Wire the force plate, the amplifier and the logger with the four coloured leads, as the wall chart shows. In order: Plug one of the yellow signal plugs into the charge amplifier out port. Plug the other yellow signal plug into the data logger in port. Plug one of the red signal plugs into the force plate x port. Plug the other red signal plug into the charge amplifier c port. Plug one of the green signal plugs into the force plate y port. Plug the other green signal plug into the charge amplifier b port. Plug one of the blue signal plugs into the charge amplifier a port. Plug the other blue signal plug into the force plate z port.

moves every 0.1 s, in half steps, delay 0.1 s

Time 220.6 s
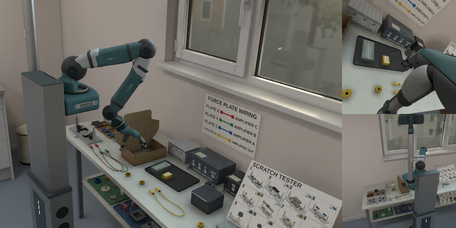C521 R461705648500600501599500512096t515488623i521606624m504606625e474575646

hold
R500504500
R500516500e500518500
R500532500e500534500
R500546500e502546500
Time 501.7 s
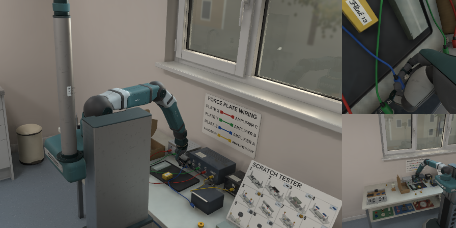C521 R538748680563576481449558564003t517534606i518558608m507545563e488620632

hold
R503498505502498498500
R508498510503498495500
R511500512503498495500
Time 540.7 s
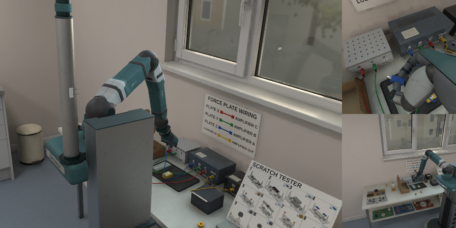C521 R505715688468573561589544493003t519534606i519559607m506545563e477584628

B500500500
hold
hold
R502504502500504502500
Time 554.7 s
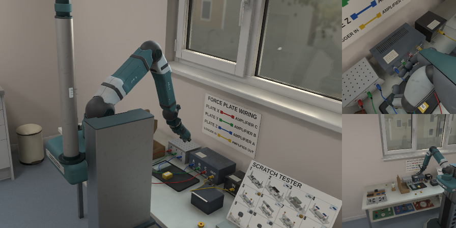C521 R524696675484566573584547475011t517528606i518565608m506544574e480568613

R496474482500492490500
R497480486498494492500
R498490492499496496500
hold
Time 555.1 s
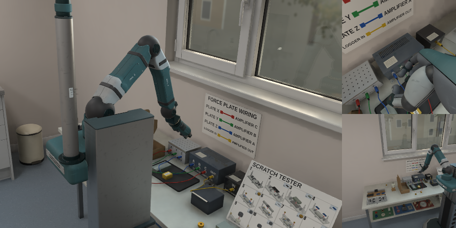C521 R523690671485568572589541480011t517528606i518565608m506544574e479565610

R500500502
hold
hold
hold
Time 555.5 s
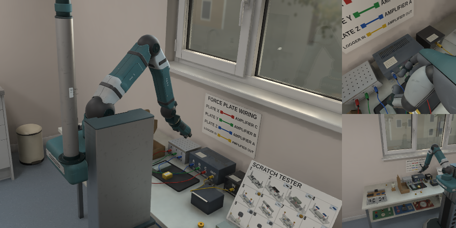C521 R523690671485568572589541480011t517528606i518565608m506544574e479565610

hold
hold
hold
hold
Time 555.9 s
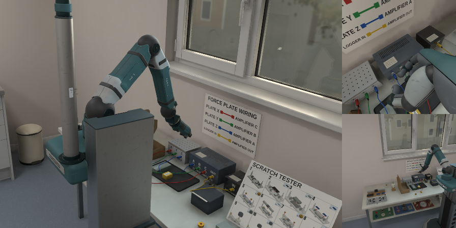C521 R523690671485568572589541480011t517528606i518565608m506544574e479565610

hold
hold
hold
hold
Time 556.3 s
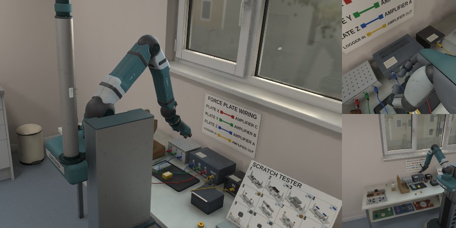C521 R523690671485568572589541480011t517528606i518565608m506544574e479565610

done
